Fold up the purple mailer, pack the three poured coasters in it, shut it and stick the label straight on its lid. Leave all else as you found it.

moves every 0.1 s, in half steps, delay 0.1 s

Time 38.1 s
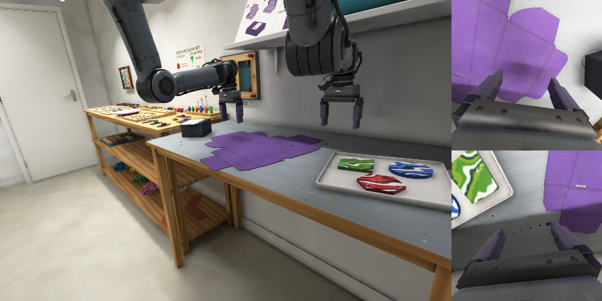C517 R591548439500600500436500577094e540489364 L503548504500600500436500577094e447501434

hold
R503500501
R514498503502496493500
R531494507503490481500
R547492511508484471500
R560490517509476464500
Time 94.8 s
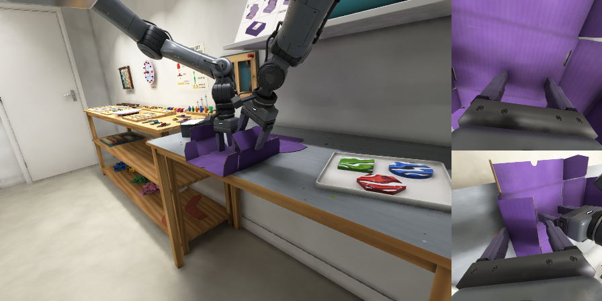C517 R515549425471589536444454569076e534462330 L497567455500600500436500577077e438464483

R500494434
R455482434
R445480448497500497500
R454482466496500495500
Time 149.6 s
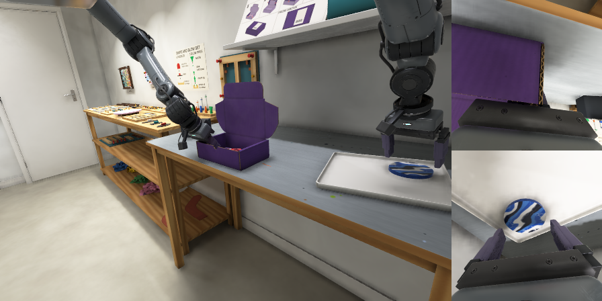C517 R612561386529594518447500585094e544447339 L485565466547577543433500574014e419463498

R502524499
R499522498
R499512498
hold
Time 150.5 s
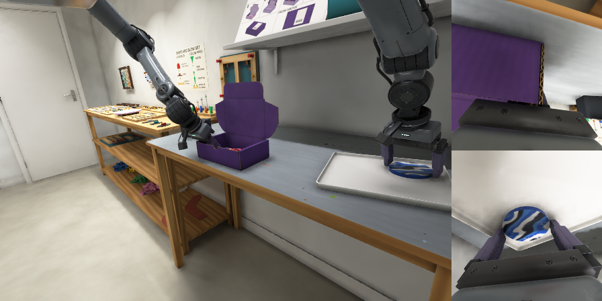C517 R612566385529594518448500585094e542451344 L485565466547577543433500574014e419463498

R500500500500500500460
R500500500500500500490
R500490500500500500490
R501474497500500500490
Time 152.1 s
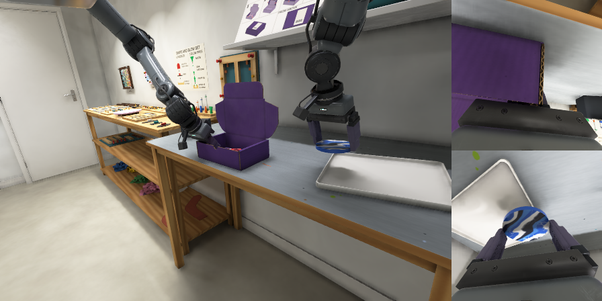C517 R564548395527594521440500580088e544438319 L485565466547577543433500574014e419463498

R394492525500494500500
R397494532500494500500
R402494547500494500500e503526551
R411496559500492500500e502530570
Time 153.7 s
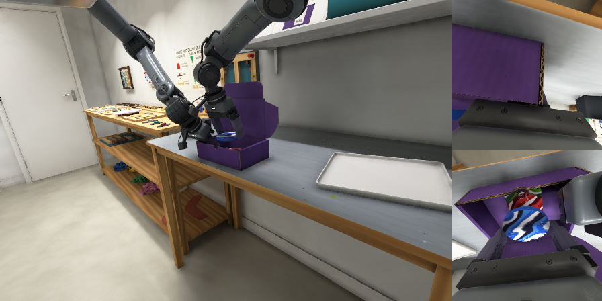C517 R500548444526594522434500575088e529462373 L485565466547577543433500574014e419463498

hold
hold
R503518501
R503536501
R500548500
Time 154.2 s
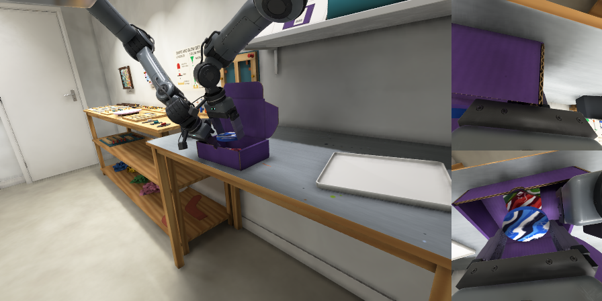C517 R500550445526594523434500575088e529462372 L485565466547577543433500574014e419463498

R498556494500498500500
R494552491
R492540486
R490530485e494504511
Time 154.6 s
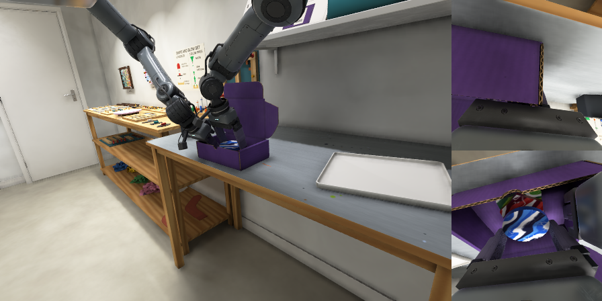C517 R502558446524594524435497576088e528464371 L485565466547577544433498574014e419463498

R490524485496494495510
R487518484
R487514484495492493500
hold
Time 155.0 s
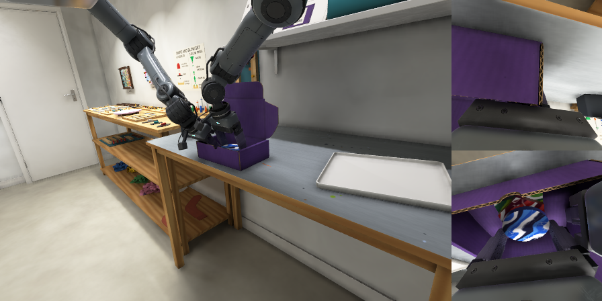C517 R502560446524594524436497577088e528464372 L485565466547577544433498575014e419463498

hold
hold
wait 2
R483486485498494494460
R484458481498494494460
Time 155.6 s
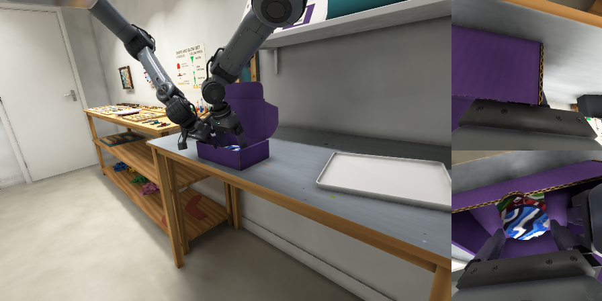C517 R502559445524594523436498576094e528464372 L485565466548576543434499575014e420463498

R496436469498492494460e521482483
R518432454500492496500
R545450439507488495460
R565476436513482495468
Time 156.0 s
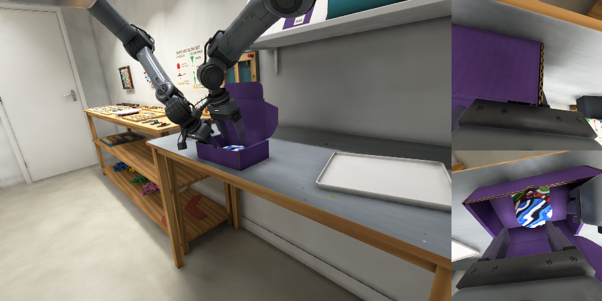C517 R504547438526594524433499574067e532461367 L485565466547577543433500574014e419463498

R568490443519474493500e559434388
R564490460522468491500e544436392
R565486468526466490500e524450387
R575486466529460486500e511454386
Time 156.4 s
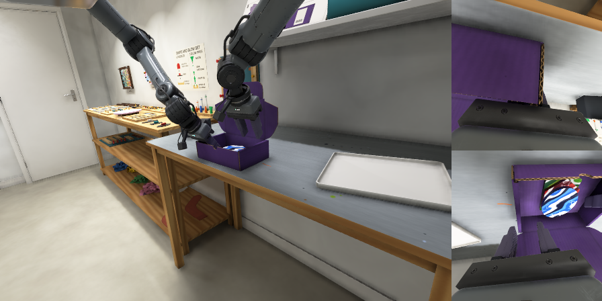C517 R518545427524587542419495558042e544449344 L485565466547577543433500574014e419463498

R585484464533456485500e502456396
R589482463535454484500e496460407
R589480469536454483500e492470430
R584482495535456484500e496484467
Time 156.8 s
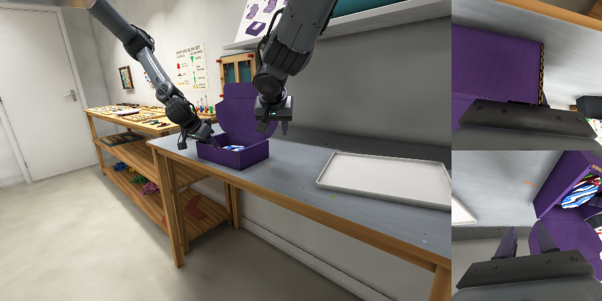C517 R536541420515572568404494528042e545439322 L485565466547577543433500574014e419463498

R573486523529462486500e502500506
R551492542517478493500e507506529
R526498544
R511500532
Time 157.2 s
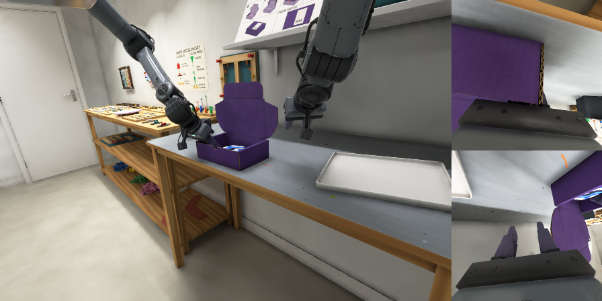C517 R550539425504558581400499505042e545438321 L485565466547577543433500574014e419463498

R503502514
hold
hold
R497500499 L502510506503498497490
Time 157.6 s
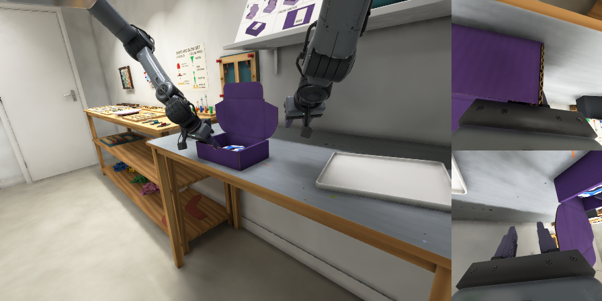C517 R551539428504558581400499505042e545439324 L485565466547577543433500574014e419463498

R479500506 L502514506
R459500510 L502516506
R448498499
R447498485
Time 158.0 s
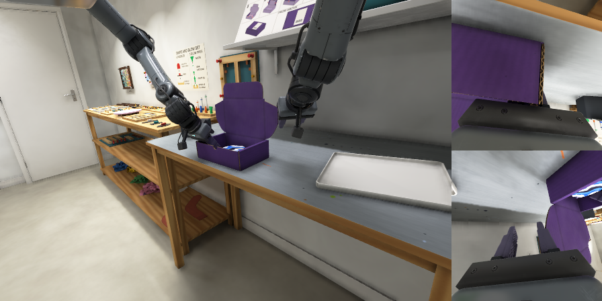C517 R545539429504558581400499506042e545440324 L485565466547577543433500574013e419463498

R443500486
R445500496
R454500508503490501500e503502512
R460500518503474501500e507498523
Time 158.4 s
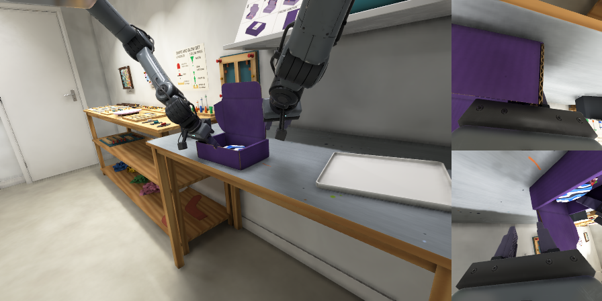C517 R533539427502558581400499503042e544441322 L485565466547577543432500574013e419463498

R468500532500452500500e508498531
R473498541500436500500
R475498544501430502500
R476498542501432502500 L501516504
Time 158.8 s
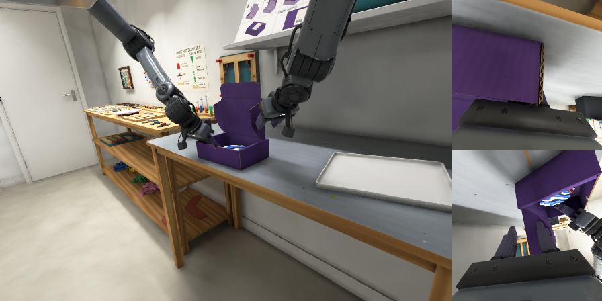C517 R527539434473558577406499467042e546440329 L485565466547577543432500574013e419463498

R481500540500444500500
R488500535500460500460
R493500520500478500460
R498500505500492500460
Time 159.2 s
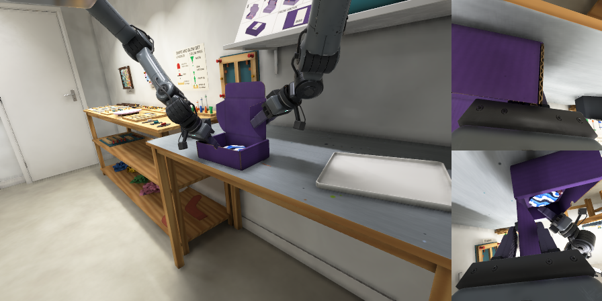C517 R523539442446557562424499435042e547439347 L485565466547577543432500573013e419464498

R500500500 L501516504505502496500
R502500499500502500490
R500500500500502500494
L501516504505500496521
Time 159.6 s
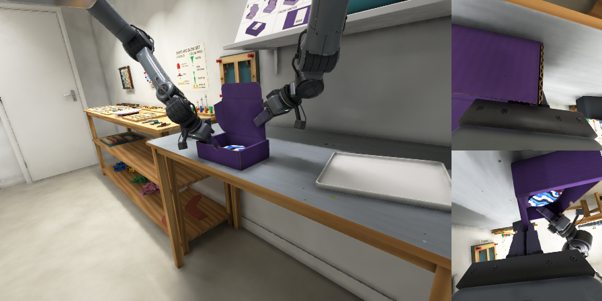C517 R523539441444557560426498433008e547439349 L485565466547577543433500574013e419463498

L504514505506500493500
R501500502500502500493 L507510506506502493500
R500502500500502500491
R500502500500502500495
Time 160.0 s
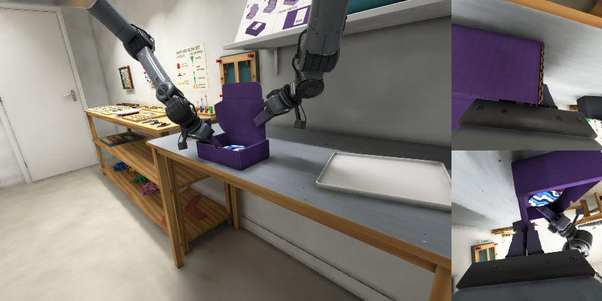C517 R523539442444557560426498433009e547439349 L485565466548577543433500575034e419463498

L505512507
L503508507505500496508
L500488504
L494464500
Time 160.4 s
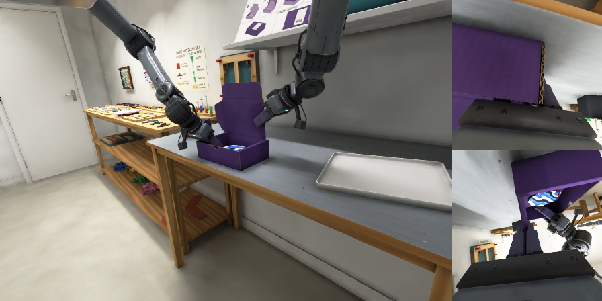C517 R523539442444557560426498433008e547439349 L485563466549576544433500575042e420462499

L481436497503502497500
L474422500503504497500
L474444506503508497500
L480472508500514496500
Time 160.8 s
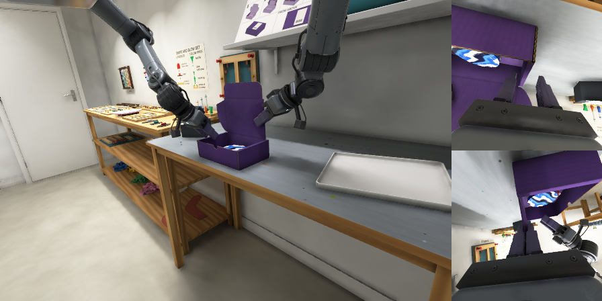C517 R523539442445557561425498433007e547439349 L481550466552574543436500577042e419453506

L481486512500516496500e537444513
L483492511500518496500e499476513
L481490512502518495500e452514515
L474488517502516495500e444516516
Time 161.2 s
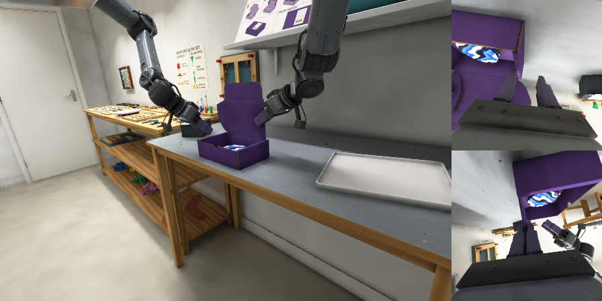C517 R523539442445557561425498434007e547439349 L477547469559572537445502584042e422446508

L481484533503524492500e439496524
L487480559506542487500e410472538
L492478578507552484500e388454542
L506480586506556483500e391450534
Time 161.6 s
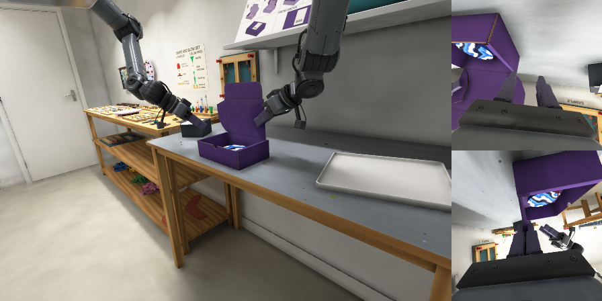C517 R523539442445557561425498434007e547439349 L473543478571566523467502595042e406445514

L528484577505552485500e416464520
L549488564504544488500e452482508
L560492547502530493500e485500500
L557496529e500512496
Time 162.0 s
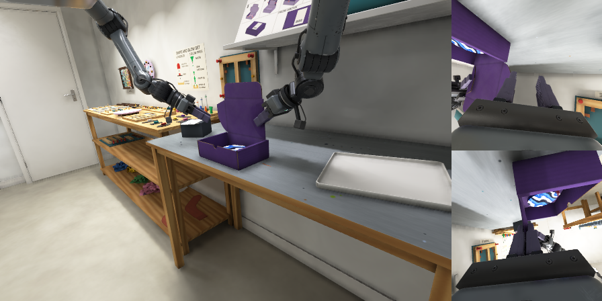C517 R523539442445557561425498434007e547439349 L481540494582558498502499600042e388438519

L539500512e502514495
L521502505500500500500e500512496
hold
L502500499
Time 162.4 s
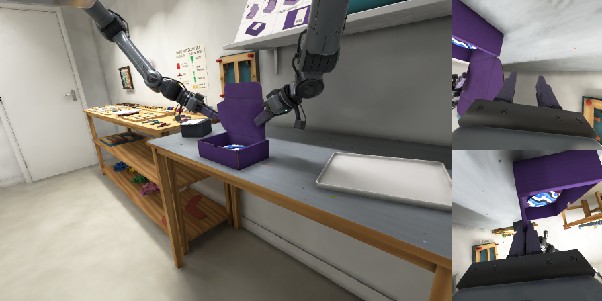C517 R523539442445557561425498434007e547439349 L489540496582558496506500600042e388440518

L500500500
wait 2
R500502500 L518496484501506497500e505510496
R500504500 L532492468504512494500e508520493
L513494456
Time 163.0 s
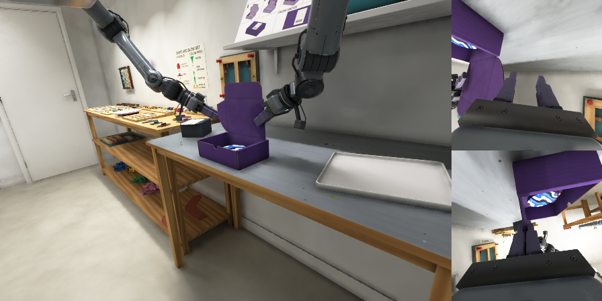C517 R523539442445557561425498434007e547439349 L491539494582556493509499600042e389442517

L483500451
L478502444
L489502444499504498500
L500502451500512500500e495514493
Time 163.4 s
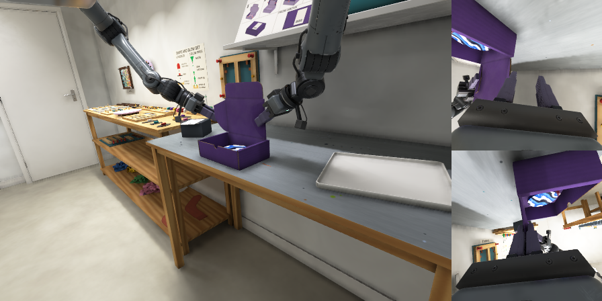C517 R524539442445557561425499434007e547439349 L489539484583556492511497599042e387445516

L511500457500526500500
L523500461501546502500
L534500465501564502500
L539500467501570502500
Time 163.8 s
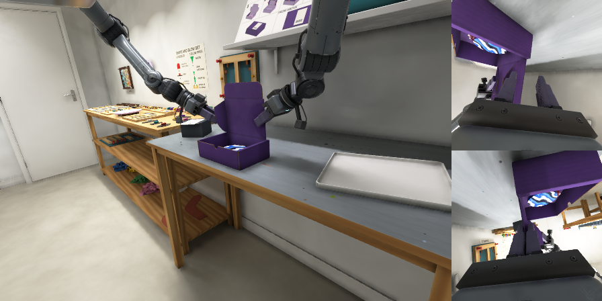C517 R523539441445557561425499433007e547439349 L492539476580556476530497595042e390445516

L538500470501568502500e595476497
L535498475503556501500
L532498483503540501469
L520500490501520502500
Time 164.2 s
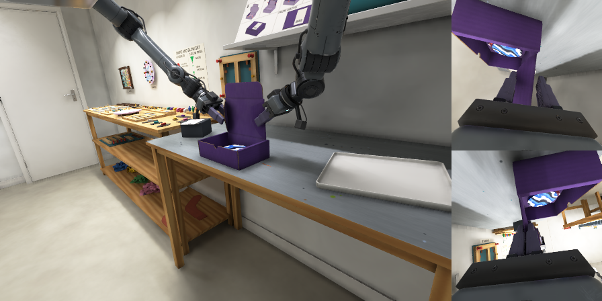C517 R524539442445557561425498434007e547439349 L500539470556557440574496567042e412440515

L507500495500506500500
hold
hold
hold
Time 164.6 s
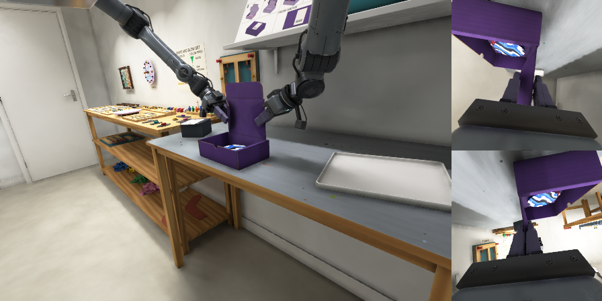C517 R524539442445557561425499434007e547439349 L502539468552557437578496562023e413440514

L500500500500500500497
hold
L500500500500498500533
hold
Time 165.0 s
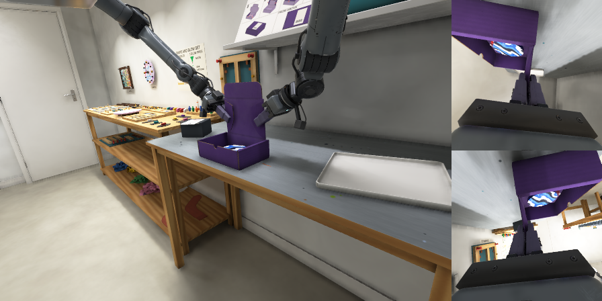C517 R523539442445557561425499433007e547439349 L502539469552557437579497562009e414440514

hold
hold
hold
hold
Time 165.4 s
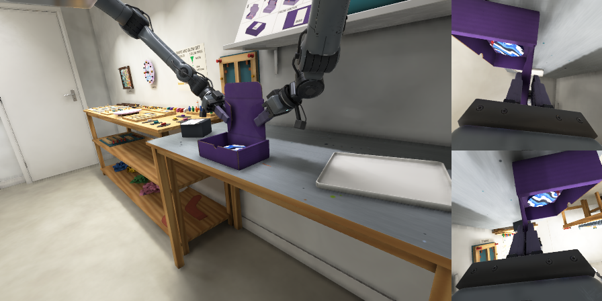C517 R523539442445557561425499434007e547439349 L502539469552557437578497562029e413440514

hold
hold
L496502501
L478502515
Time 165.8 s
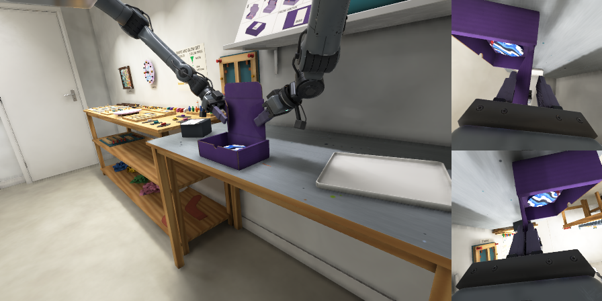C517 R523539442445557561425498434007e547439349 L502539469553557437578497562043e413440514

L458498530
L456474541507500506500e451472522
L470450538513500510500e458448525
L491428516516500513500e477434522
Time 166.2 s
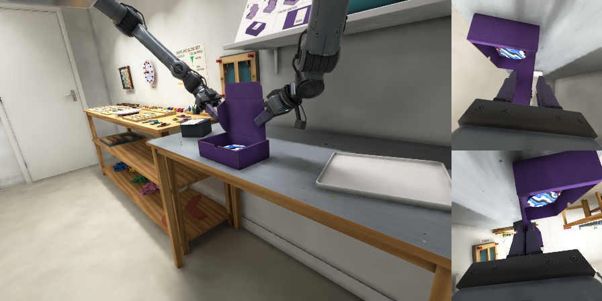C517 R523539442445557561425499434007e547439349 L494535475551561439578497563043e406437517

L505420490516500513500e491430516
L511414479516500513500e504430511
L514418475516500513500e513432506
L525430464516500513500
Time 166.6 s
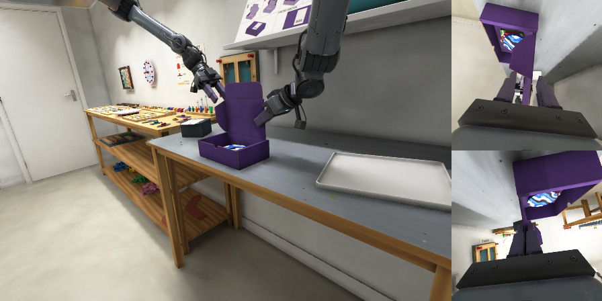C517 R523539442445557561425499434007e547439349 L495517474545572448578496563043e403422521

L537448451516500513500
L547470440516500513500
L550488437516500513500
L544498444513500510500e584484469
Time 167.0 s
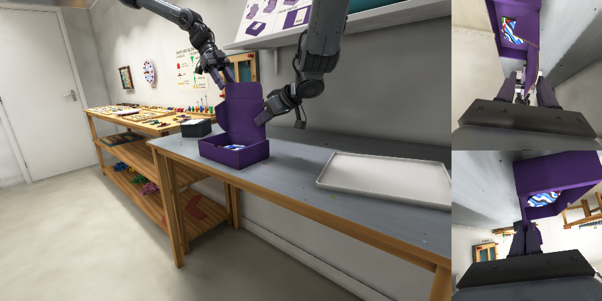C517 R523539442445557561425499434007e547439349 L504508463538582458578496562043e415412519

L533500459509500507500
L519500477506500504500
L507500491
L501500497501500502500
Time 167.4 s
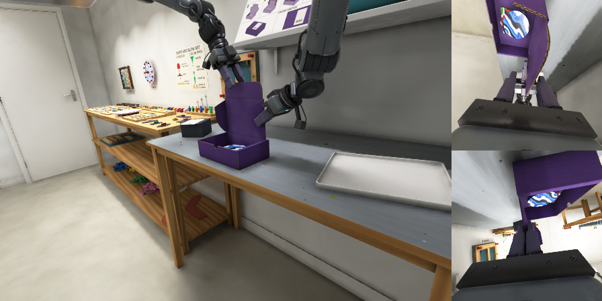C517 R523539442445557561425499434007e547439349 L510508455534586463578496562043e429410513

hold
hold
hold
L480498488501500497500
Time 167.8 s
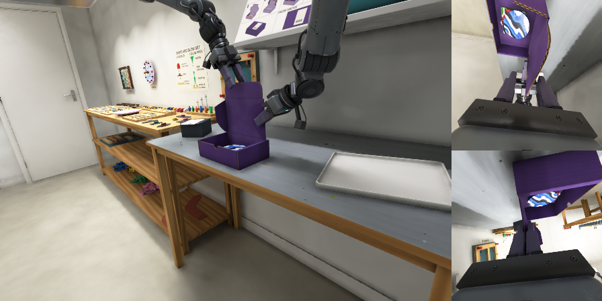C517 R523539442445557561425499434007e547439349 L510508455533587463578496562043e430410512

L464498475502500495500
L459506471
L463516472
L464528473e500514500
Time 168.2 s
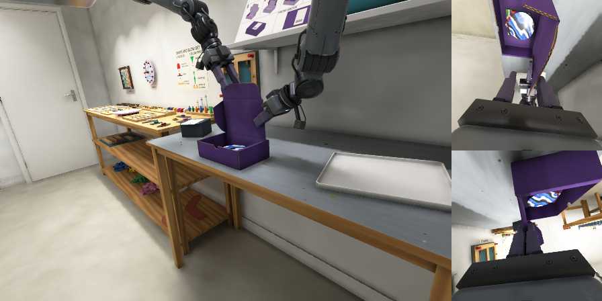C517 R523539442445557561426499433008e547439349 L503508450536586464578493562043e426411514

L466542475
L473552481
L483556490
L496556500
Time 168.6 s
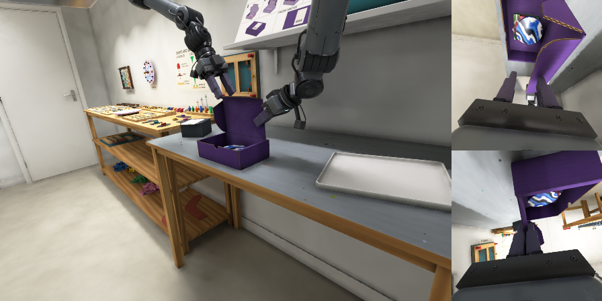C517 R523539442445557561426499433008e547439349 L499516446536586464578493562043e426415514

L505554507
L514548514
R502502499498502501534 L514538514
L496504500500500504500e507494497
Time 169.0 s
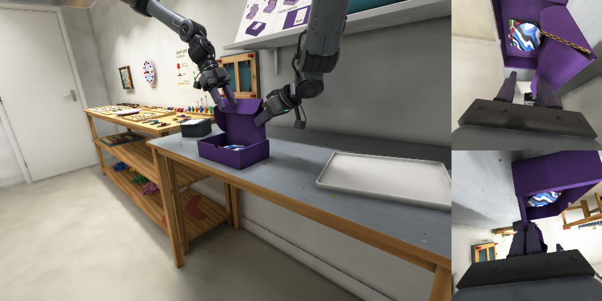C517 R523539442445557561426499433007e547439349 L501526448536586464578493562042e428423512

L479468485498500505500e496472506
L483444490498500505500e492462507
L499436503497500503500e490456508
L521452522497500503500
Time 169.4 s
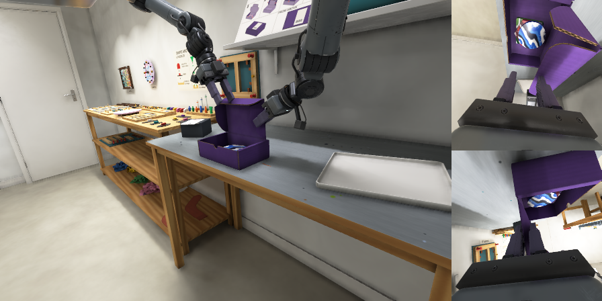C517 R523539441445557561425498434023e547439349 L498517446534587463578496562043e427417513

R501500497 L539472538497500503500
R510500477504506494500 L539486538
R520498451509512490500 L529494529499500503500
R530498428506510493500 L516500513
